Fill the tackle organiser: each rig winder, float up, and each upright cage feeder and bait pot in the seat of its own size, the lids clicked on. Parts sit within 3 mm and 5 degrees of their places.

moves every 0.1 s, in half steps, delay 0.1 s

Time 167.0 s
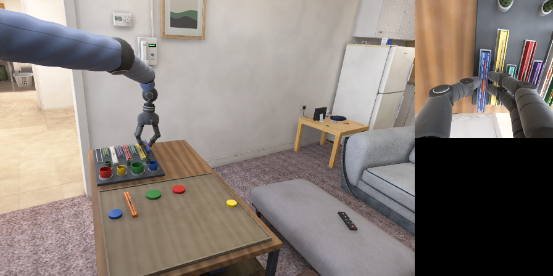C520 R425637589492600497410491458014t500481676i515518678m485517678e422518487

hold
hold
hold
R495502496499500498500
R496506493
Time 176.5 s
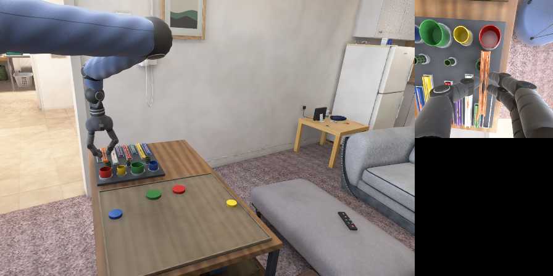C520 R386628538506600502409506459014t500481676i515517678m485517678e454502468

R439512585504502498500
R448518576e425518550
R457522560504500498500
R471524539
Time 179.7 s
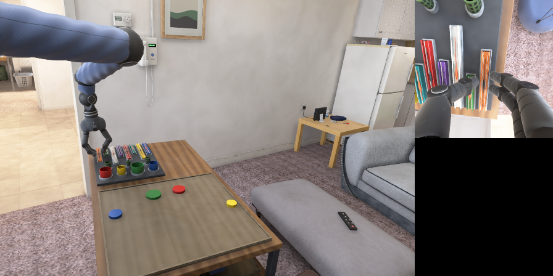C520 R371638562507600504408509461021t500477676i515521678m485521679e430511483

hold
R497496499
R497492499
R497490499
hold
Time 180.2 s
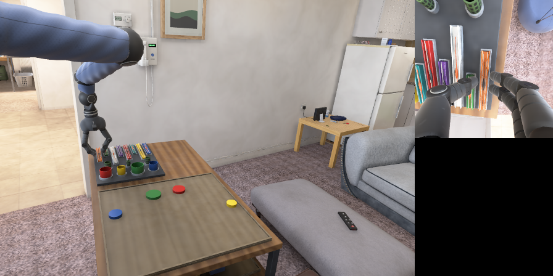C520 R371637562507600504408508461022t500477676i515521678m485521679e430510484

R497496499
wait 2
Rt500496502i500504501m500504501
Rt500481506i500520505m500520505
Rt500461506i500541505m500541505
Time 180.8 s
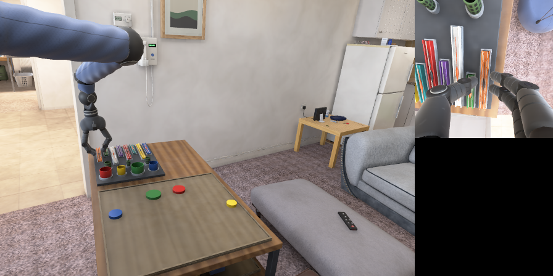C520 R371637562507600504408508461027t500474678i515524679m485524679e430510484

Rt500442499i500556500m500556500
Rt500451495i500545496m500544496
Rt500474495i500529494m500530494
Rt500488496i500514496
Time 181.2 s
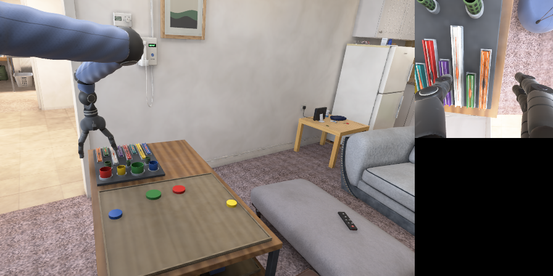C520 R371637562507600504408508461145t500414679i515581681m485581681e430510484

hold
Rt500496498m500502499
R499494498t500508499i500492499m500492499
R501486497t500513500i500488500m500488500
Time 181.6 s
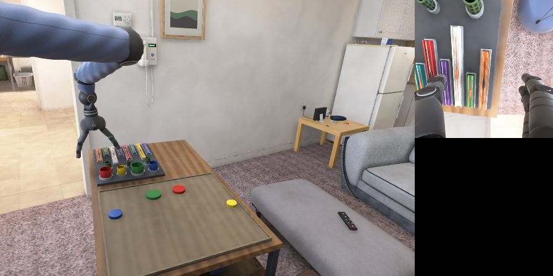C520 R371637562507600504408508461152t500408677i515590678m485590679e430510484

R507480492500498500500t500512500i500489500m500490500
R515480482498494501500t500509500i500489500m500490500
R526482472498492501500t500507500i500489500m500490500
R536484462498492501500t500506499i500489499m500490499e541482475
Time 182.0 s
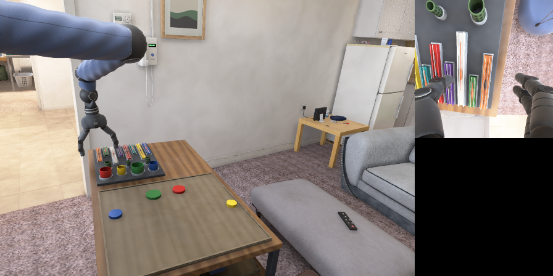C520 R374633559507600504410508458128t500423677i515574679m485575679e433508482

R542486456496490502500t500506499i500489499m500490499
R551488452496488502500t500507500i500489500m500489500
R553490446496488502500t500508500i500487500m500488500
R554492445496488502500t500508500i500487500m500488500
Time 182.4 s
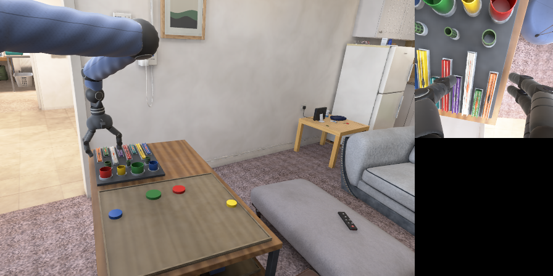C520 R383631551506600503413507452110t500430676i515562678m485563678e444504475

R553494446496488502500t500508500i500488499m500488500
R553494446496488502500t500509500i500488492m500488495
R553494446496488502500t500509500i500495498m500489492e549488455
R557494446496488502500t500509500i500496494
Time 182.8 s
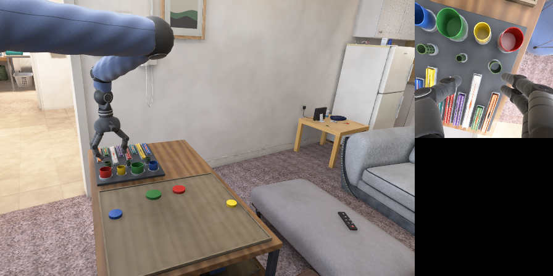C520 R396630538504600502418504443080t500442677i515543674m485545675e457502465

R556496444496488502500t500510498
R556498444496486502500t500510494i500499499m500501500
R553498446496486502500t500502500i500497499m500498499
R554496448496488502500t500502497i500499499m500500499e541488450
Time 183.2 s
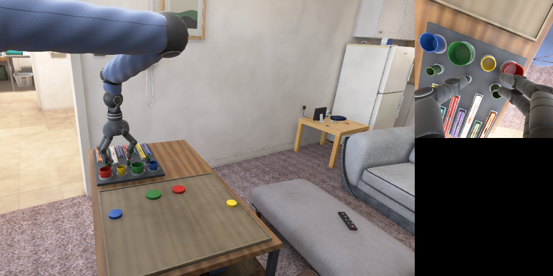C520 R409630527503600500424502435064t500455673i515542671m485541671e468499453

R554498445496488502500t500502499i500499500m500499500
R554498445496488502500t500506498i500499500m500498500
R553500444496488502500t500502498i500500499m500501500
R555500447496488502500t500501497i500501500
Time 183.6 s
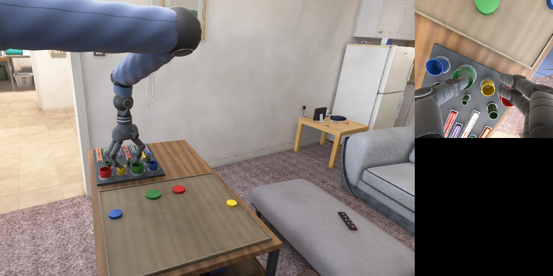C520 R421630515501600499430500429060t500457672i515540670m485539670e477497441

R554502445496488502500t500500497i500501500
R554502445496488502500i500501500e535496440
R554502445498488501500e533494439
R554504448499486503500e530494438
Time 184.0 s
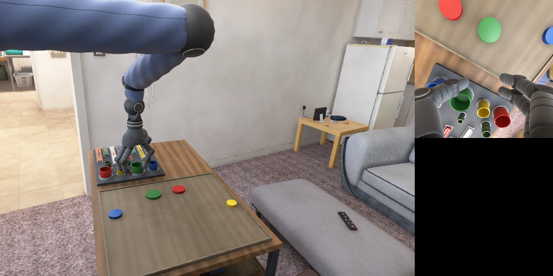C520 R433631504500600497437497423060t500458669i515541670m485541670e485496428

R555508447497486504500
R553512446496488502500
R550512450498488501500
R544518456498490501500
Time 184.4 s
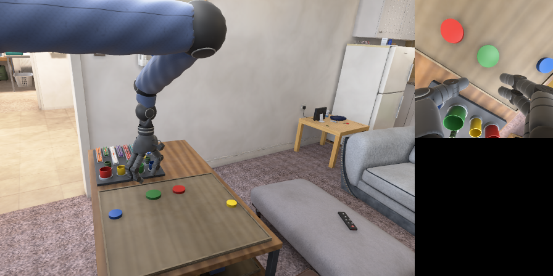C520 R445633493498600495445495417060t500458669i515541670m485541670e491495415

R534520463499492503500
R524524473498492501500e507512480
R515524482498494501500e503510494
R507520492
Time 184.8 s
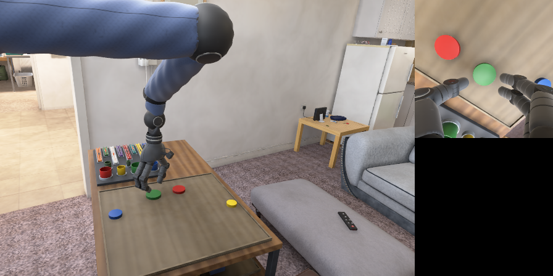C520 R452638486497600494451493413060t500458669i515541670m485541670e494497407

R502516495
R499508498
R497504499
hold
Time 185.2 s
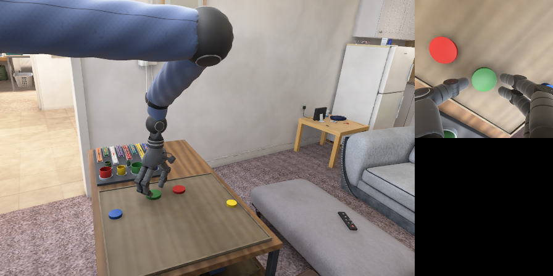C520 R453642485496600494451493413060t500458669i515541670m485541670e494499407

R497498499
R497498499
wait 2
R497504499
R497510499
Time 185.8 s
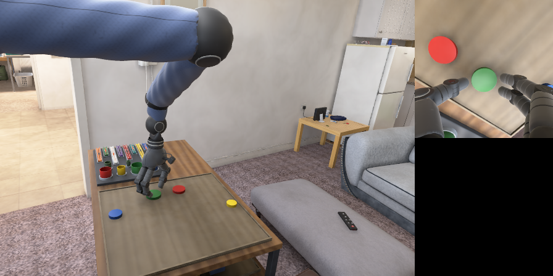C520 R453642485497600494451493413060t500458669i515541670m485541670e494499407

R497516499
R497518499t500502497i500496494m500496494
R497516499t500504492i500495492m500495492
R496512497t500504493i500496492m500495492
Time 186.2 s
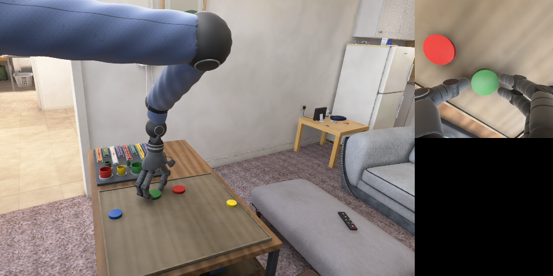C520 R453646485497600494451493413057t500459667i515538666m485538666e494501408

R496512497i500496495m500496495
R496508497t500501498i500495498m500495498
R496506497t500500504i500499500m500499500
Rt500504506i500497500m500497500
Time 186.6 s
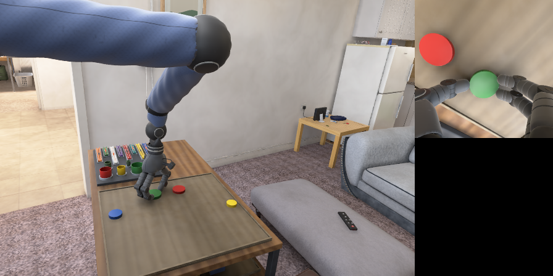C520 R453648485497600494451494413051t500461660i515534660m485534660e494502408

Rt500509504i500495499m500495499
Rt500510502i500493498m500493498
Rt500510499i500491496m500491496
Rt500511496
hold
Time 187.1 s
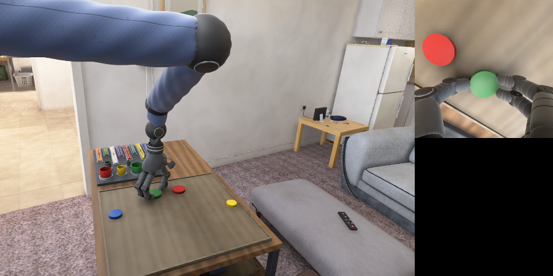C520 R453647486497600496451495413049t500462664i515534661m485535661e494502408

R494502494i500491497m500491497
R494498494
R495496496
R496494497
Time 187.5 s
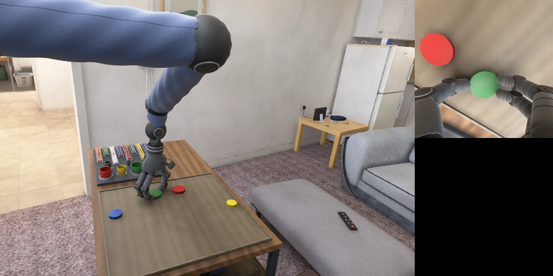C520 R453648485497600495451494413049t500463662i515534661m485534661e494502408

R497490499
R497484499
R497476499500498500500
R495468503500494500500
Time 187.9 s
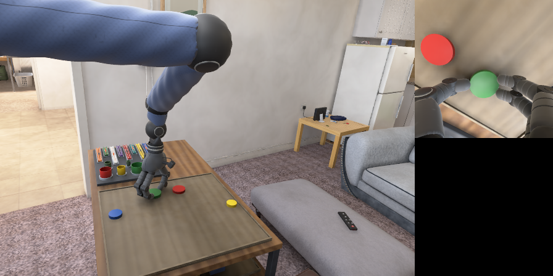C520 R453646485497600494451493413049t500463662i515534661m485535661e494502408

R488454516500490500500e497470515
R481444531499486498500
R464446556497482499500
R451458577498480501500
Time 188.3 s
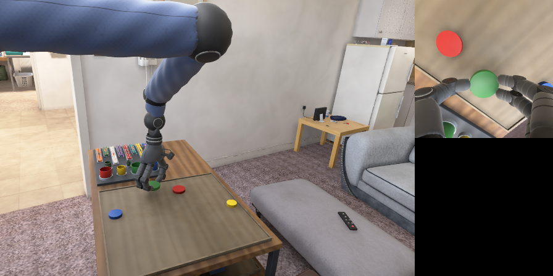C520 R451638488497600494457494410049t500463663i515534661m485535661e493496410

R445474587498478501500
R443486592500478500500e450494600
R442494591499478498500
R443494588500478500500
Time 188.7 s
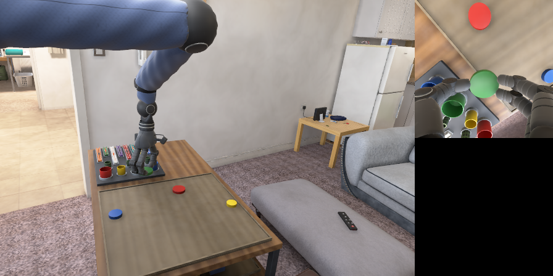C520 R440632506498600493472492404049t500463663i515534661m485535661e485493429

R451496577500480500500
R459498566500484500500
R469498547502490499500t500511496m500491498
R478500530502494499500
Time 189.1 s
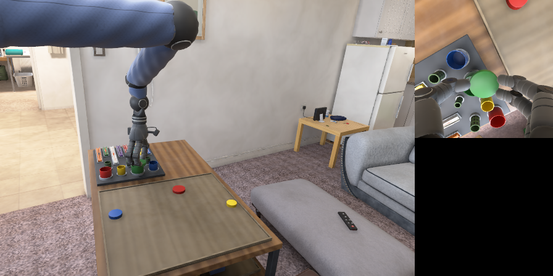C520 R430632523499600491486491401049t500463663i515534661m485535661e474493446

R489502513
R495506503
R499504498
R497502499
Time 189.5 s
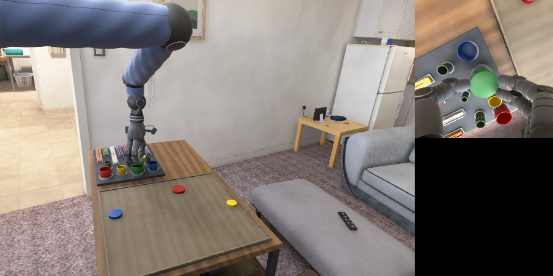C520 R427633527499600492489492401049t500463662i515535661m485535661e471494450

R497500499
hold
hold
hold
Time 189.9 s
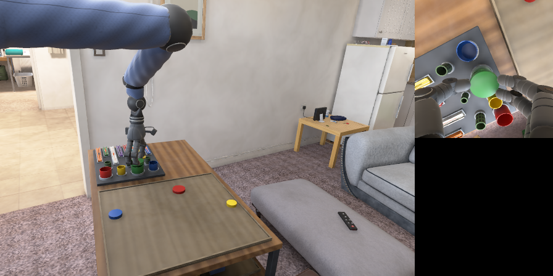C520 R427634527499600492488492401049t500463662i515535661m485535661e471495450

hold
R492500502498500488500
R485502506494500476500
R481504506494500472500
R488504502495500473500
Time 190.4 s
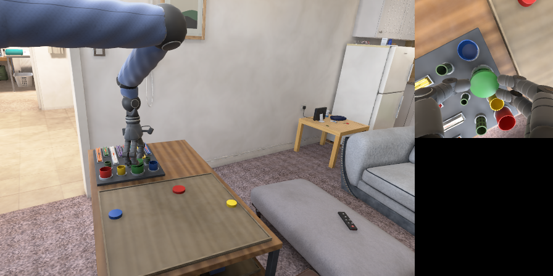C520 R426634528509599489487491401049t500463662i515535661m485535661e466494455

R503504496498500483500
R512500498500500496500e496500505
R513502495502500512500e525502475
R507504496503500526500
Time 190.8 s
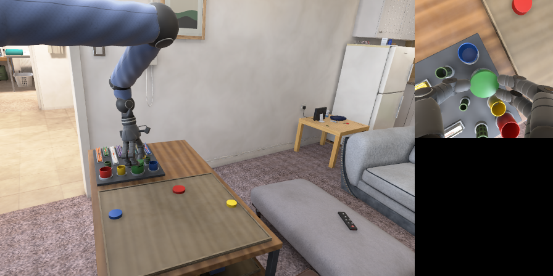C520 R427635528517598488486491401049t500463662i515535661m485535661e461493461

R504504498504500523500
R498504501503500514500
R495500503501500511500
R496500500501500511500
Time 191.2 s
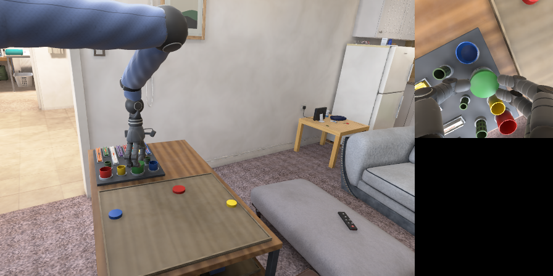C520 R428637527503599490488490401049t500463662i515535661m485535662e467495454

R497498499502500508500
hold
hold
hold
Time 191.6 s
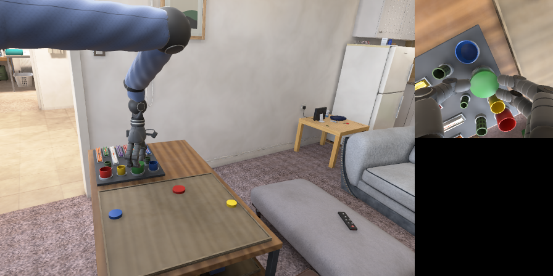C520 R428637527499600491488490401049t500463662i515535661m485535662e469496452

R497502499t500514495i500489497m500488496
R497508499t500515494i500488496
R497512499
R497516499t500514495m500487496
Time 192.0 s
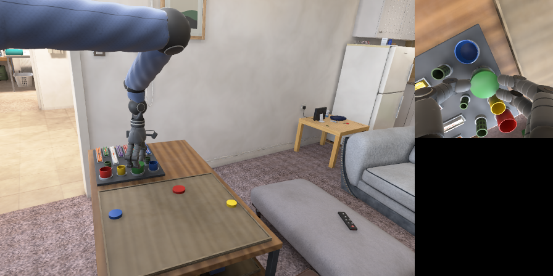C520 R428638528499600491488490401048t500464661i515535662m485535661e469497452

R496518497
R496518497t500512498i500486495m500486495
R496518497
hold
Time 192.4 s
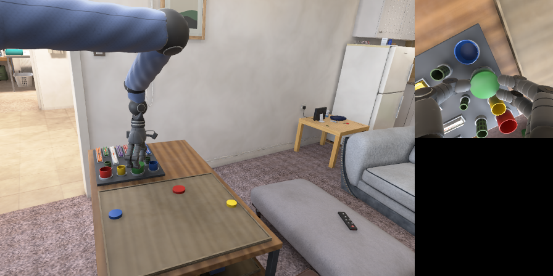C520 R428638528499599490488490401049t500464661i515535661m485536660e469498452

hold
R497510499t500507497i500493498m500493498
R497506499t500501500i500500501m500500501
R496506497t500499502i500501503m500501503
Rt500496505i500502505m500502505
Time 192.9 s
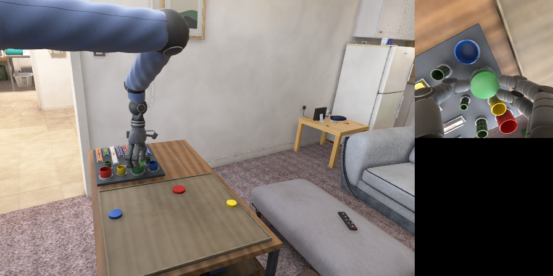C520 R428638528499599490488490401050t500463661i515536661m485536660e469498452

Rt500496507i500504507m500503507
Rt500495508i500501507m500505510
Rt500496505i500504506m500504508
Rt500496503i500502504m500502504
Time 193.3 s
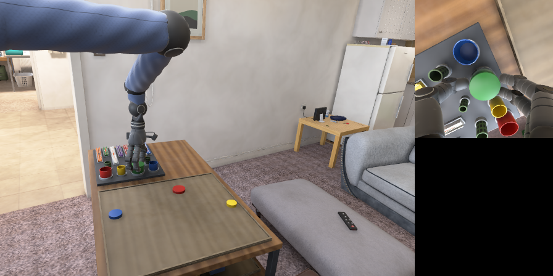C520 R428640527499600490488490401061t500458670i515540669m485542670e469498452

Rt500500499m500499500
Rt500502498
R497494499
R498484501t500500499
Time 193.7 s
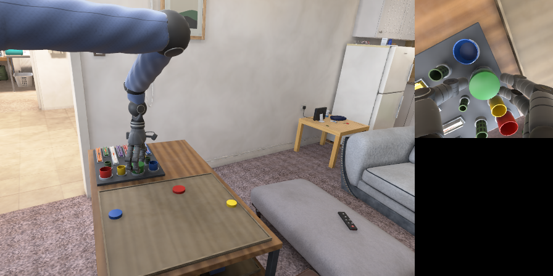C520 R428639527499600491488491401063t500457670i515542672m485542671e469498452

R501470497t500499500
R514458488t500499501
R532456476502500499500t500502498i500496494m500496494
R559468461504500500500t500504496i500499500m500499500
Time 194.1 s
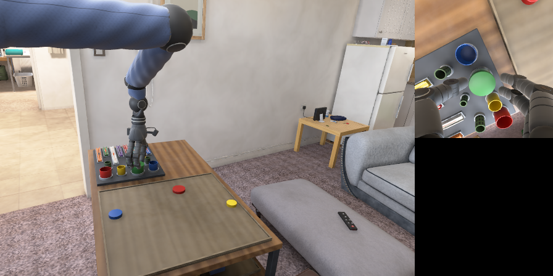C520 R430633526499600491488491401062t500457670i515542672m485542671e471495450

R578482446t500506498i500497500m500497500e547484431
R589492438504500500500t500500498i500499496m500499497e550488420
R588498441504500500500t500502499i500499499m500498499e547496420
R590504440504500498500t500506499i500495498m500494498e545502419
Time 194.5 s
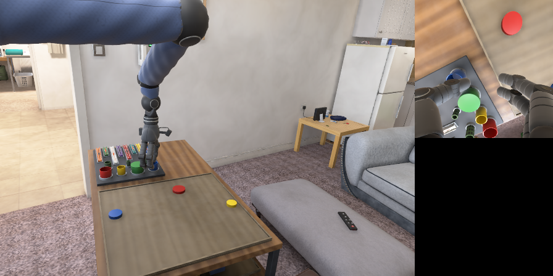C520 R447630515499600495488495401054t500461666i515538668m485538667e481490435

R588506441504500498500t500499499i500500498m500500498e539500422
R588514441504500500500t500500501i500499499m500499499e537508421
R583522443504500500500t500504498i500496498m500496498e532512425
R572532452504502498500t500498498i500501499m500502499
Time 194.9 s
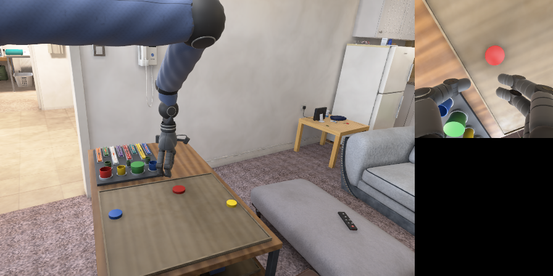C520 R467633503499600498489497401051t500463666i515536666m485536666e490490417

R549538464504500498500i500502499
R527538478504500498500
R510530490
R501518497
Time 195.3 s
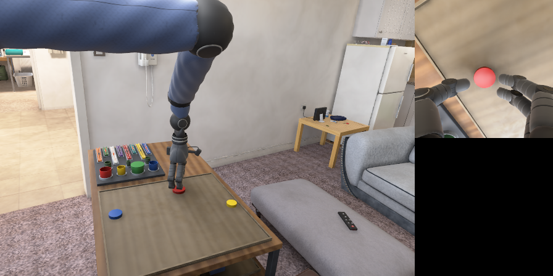C520 R476641496500600500488500401054t500461663i515537665m485538665e494494408

R497508499
R497502499
hold
hold
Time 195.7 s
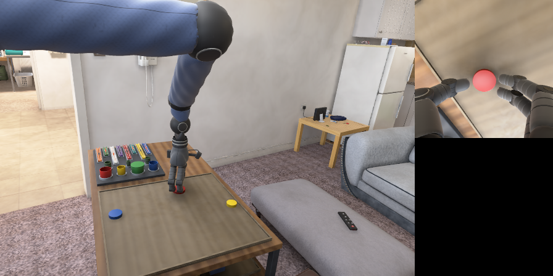C520 R477644496500600500488500401054t500461663i515538665m485538665e494496408

hold
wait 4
R496502502
R496510502
R498514501
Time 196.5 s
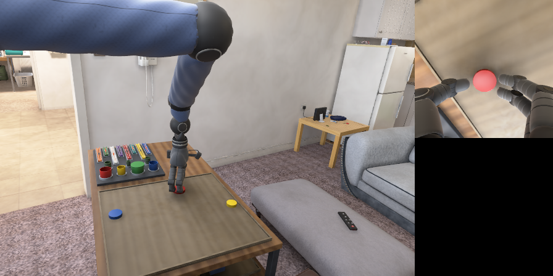C520 R477644497500600500488500401054t500461663i515538665m485538665e494496408

R498512501t500502498i500496495m500496495
R497508499t500505495m500495495
R497506499i500496496m500495496
R497504499i500497499m500496499
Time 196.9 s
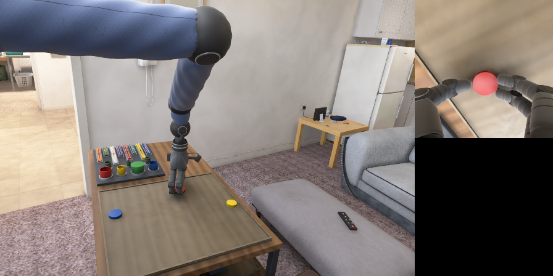C520 R477647497500600500488500401047t500464660i515534661m485534661e493498409

R497502499i500494500m500495500
R497500499t500501500m500499500
Rt500500502i500499499m500499499
Rt500502502m500499499
Rt500503500i500498498m500497499
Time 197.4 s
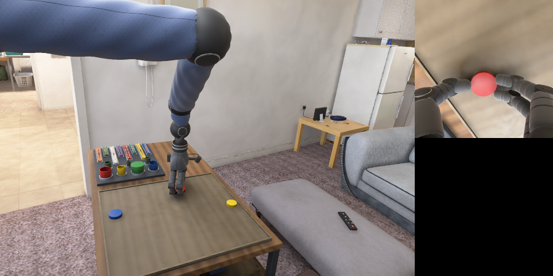C520 R477648497500600500488500401043t500465660i515531660m485531660e493499409

Rt500503498i500497499
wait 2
Ri500498500
R497494499m500498500
R497490499
R496486500
R495478498t500504499i500496500m500496500
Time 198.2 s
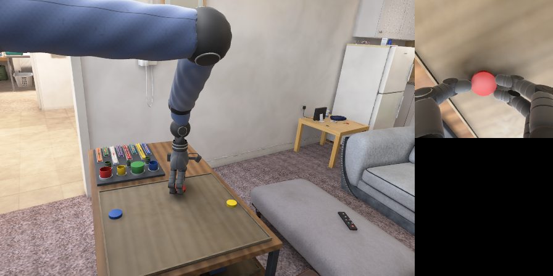C520 R477647497500600500488500401042t500466658i515530660m485530660e494498409

R491468500500502500500i500496499
R479456503500504500500t500505498i500495499m500495499
R459450509500506500500t500506498
R433452516498508501500t500507498i500494498m500494498e491476525
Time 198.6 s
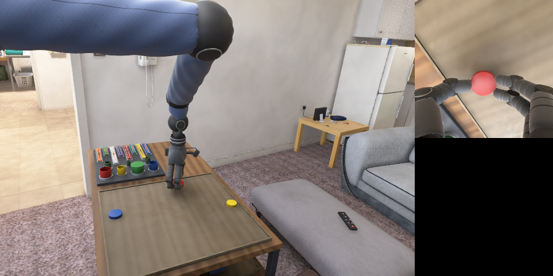C520 R474640497500600501486501401041t500466659i515530661m485529661e494496408

R412462518497508499500
R401470522497508499500
R396480522498508501500t500508497i500493498m500493498
R396488522498508501500e479508553
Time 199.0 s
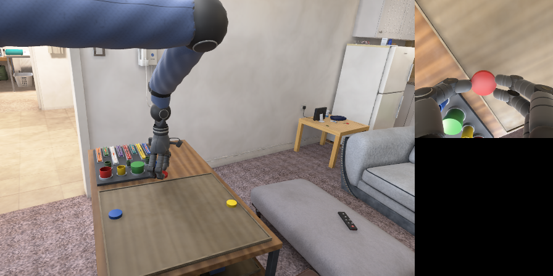C520 R455633501500600500480500402041t500466659i515530661m485529661e491492414

R393492522500510500500t500509496i500492497m500492497e476504556
R393494522500510500500
R396496522498508501500t500511496m500491497
R393498522498508501500
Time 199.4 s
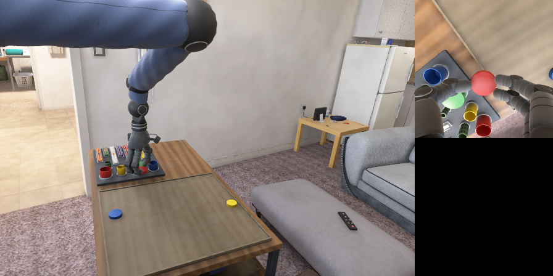C520 R433632506500600500473500404041t500466659i515530661m485529661e486492426

R393496522498510501500
R398498521500510500500e462510564
R401498522501508502500
R408498518501506502500
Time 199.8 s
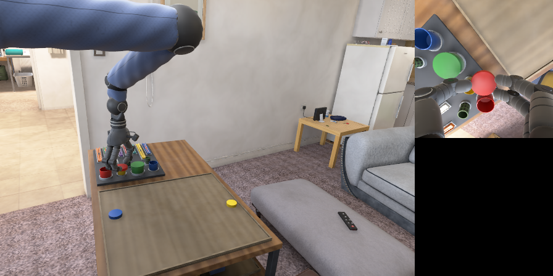C520 R412632511500600499467499406041t500466659i515530661m485529661e478495440

R425498513498506501500
R447498511
R464498508500502500500
R479502503
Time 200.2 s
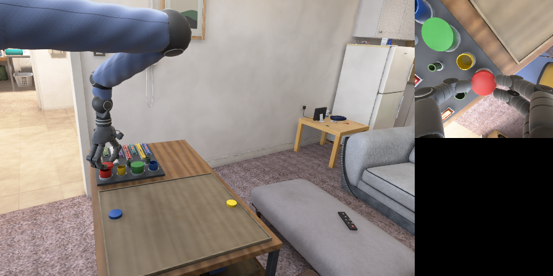C520 R397632514499600498463498407041t500466659i515530661m485529661e470498451

R493504499
R497504499
R497504499
hold
